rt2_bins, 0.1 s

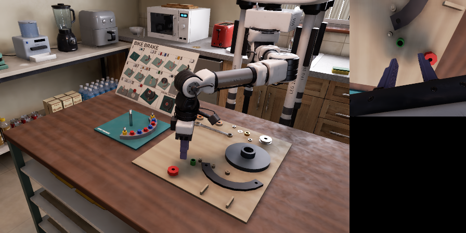R 875 9 65, 0 0 -100, 90 44 0, 41. Base. Camera 1441 361 536, -73 -51 -46, -58 81 2

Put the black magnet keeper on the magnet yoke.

0 128 150 126 128 128 126 159 128 128 128
